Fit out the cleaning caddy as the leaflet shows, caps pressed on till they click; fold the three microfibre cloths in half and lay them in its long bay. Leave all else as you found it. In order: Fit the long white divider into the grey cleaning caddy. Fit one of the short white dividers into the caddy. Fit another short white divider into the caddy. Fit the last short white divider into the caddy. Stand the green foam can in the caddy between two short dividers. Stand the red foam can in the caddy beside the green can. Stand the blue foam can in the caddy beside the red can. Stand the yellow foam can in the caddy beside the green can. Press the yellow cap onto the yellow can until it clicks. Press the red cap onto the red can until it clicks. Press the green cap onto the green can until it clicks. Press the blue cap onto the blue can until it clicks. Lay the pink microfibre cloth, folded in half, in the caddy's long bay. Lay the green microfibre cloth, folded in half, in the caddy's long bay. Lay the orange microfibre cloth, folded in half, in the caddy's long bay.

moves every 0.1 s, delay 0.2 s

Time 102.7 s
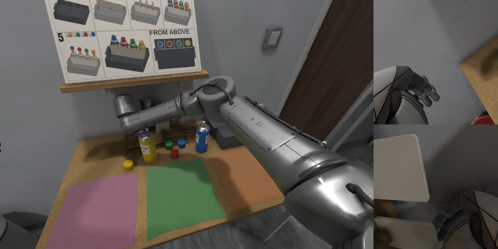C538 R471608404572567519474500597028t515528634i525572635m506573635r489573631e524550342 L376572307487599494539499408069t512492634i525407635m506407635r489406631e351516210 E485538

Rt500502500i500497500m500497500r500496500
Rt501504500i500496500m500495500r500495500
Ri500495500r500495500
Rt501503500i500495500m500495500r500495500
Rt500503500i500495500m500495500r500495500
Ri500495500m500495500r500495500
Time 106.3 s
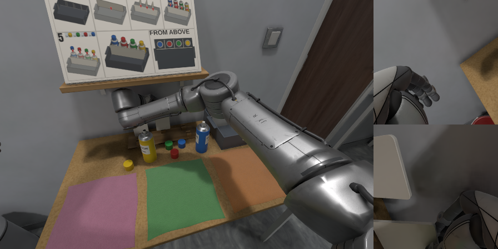C538 R471602404572566519474500597000t517541633i526555635m508557635r489552632e525546342 L376572307488599494539499408069t512492634i525407635m506407635r489406631e351516210 E485538

Rt504533483
Rt504533484
R504499499t504533484
R508498500t504533484e504496501
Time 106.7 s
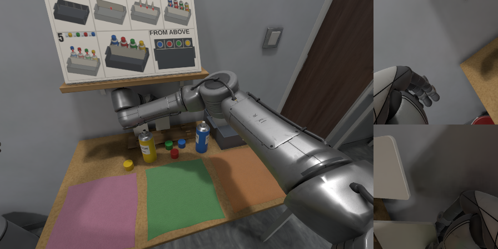C538 R471602404572566519474500597000t517541633i526555635m509557636r489552632e525546342 L376572307488599494539499408069t512492634i525407635m506407635r489406631e351516210 E485538

R513498502t504533484
R518498504t505533483m496486492
R522499505t505533483
R524499506t505533483
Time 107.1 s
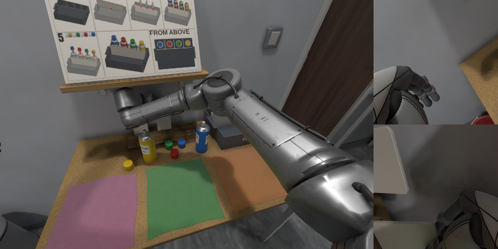C538 R475601405572566520474500597000t517541633i526555635m509557636r489552632e529545344 L376572307488599494539499408069t512492634i525407635m506407635r489406631e351516210 E485538

R526499506t505533483m504487493
R527499505t504533484i494479489
R528499505t504533484r500501500e522495503
R528499506t504532484
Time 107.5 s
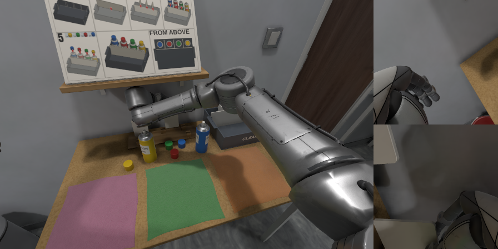C538 R485601408572567520474500597000t517541633i526556636m505557636r489551631e539544346 L376572307488599494539499408069t512492634i525407635m506407635r489406631e351516210 E485538

R526498505t504532484
R525499503500498500500t504532484
R522498500500495500500t504532484
R518497495500492501500t504532484
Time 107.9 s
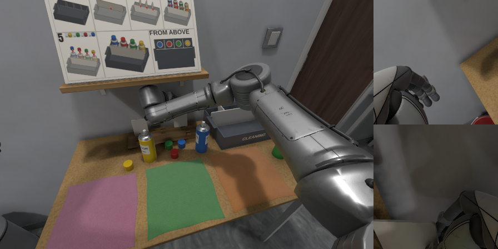C538 R496601410572567520473500596000t517541633i525556635m509557636r489551631e550542346 L376572307488599494539499408069t512492634i525407635m506407635r489406631e351516210 E485538

R515497491501489501500t504532484
R514497490501488501500t504532484m497486492
R514497490501488500500t504532484
R514497490500488500500t504532484e530492495
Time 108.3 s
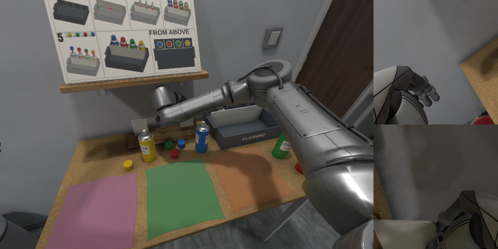C538 R504600408567567532458498591000t517541633i525556635m509557635r489551631e563540346 L376572307488599494539499408069t512492634i525407635m506407635r489406631e351516210 E485538

R513497490500487501500t504532484e529493494
R513495491501487501500t504532484e530494493
R513494492501487501500t504532484
R511491493500487501500t504532484
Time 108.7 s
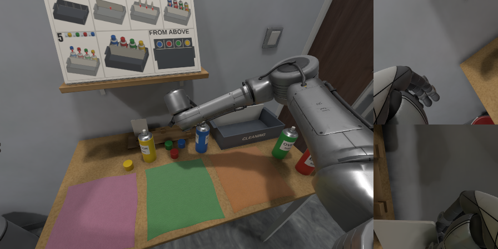C538 R508599405560567544443497582000t517541633i525556635m510556635r489551631e577536343 L376572307488599494539499408069t512492634i525407635m506407635r489406631e351516210 E485538

R510489495500488501500t504532484m496485492
R510487496500488501500t504532484i495480490
R510487496500487501500t504532484
R510487496501487501500t504533484m501487493
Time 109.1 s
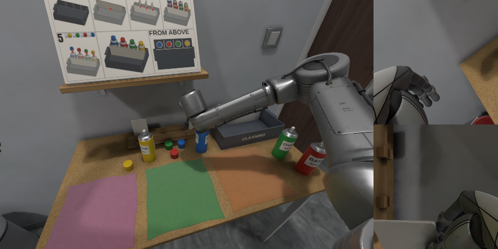C538 R512596402550567556428495570000t517541633i525556636m506556635r489551631e589534338 L376572307488599494539499408069t512492634i525407635m506407635r489406631e351516210 E485538

R511488496501487501500t504533484
R511488496500487501500t504533484
R511488497500487501500t504532484m501486492e524492484
R513488499500487501500t504532484e523492483
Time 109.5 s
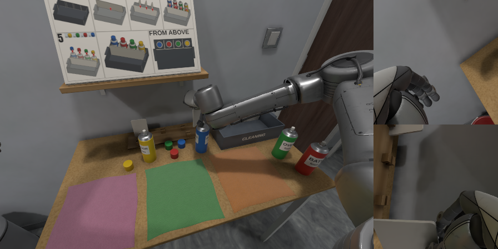C538 R515590401537566565416494554000t517541633i526555635m505557636r489551631e601531332 L376572307488599494539499408069t512492634i525407635m506407635r489406631e350516210 E485538

R515487502501487502500t504532484e523494482
R518487506501487502500t504532484m495485491e524496481
R520487508500487502500t504532484
R520487508500487502500t504532484
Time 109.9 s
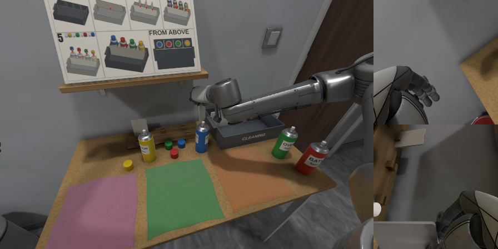C538 R520585402522566572407492536000t517541633i527555635m510557636r489551631e612528323 L376572308488599494539499408069t512492634i525407635m506407635r489406631e350516210 E485538

R519486508500488502500t504532484
R519486507500488502500t505532484
R520488508500488501500t505532484m495484490
R521491511500489501500t505532484
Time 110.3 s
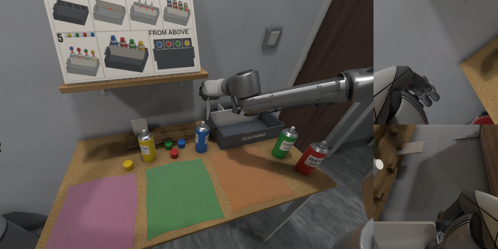C538 R527580405507566575402490518000t517541633i527555635m510557636r489551631e620525315 L375572308487599494539499408069t512492634i525407635m506407635r489406631e350516210 E485538

R521493513500491501500t505532484
R522496514500492501500t505532484
R523497516500493501500t505532484
R523498516500493500500t505532484
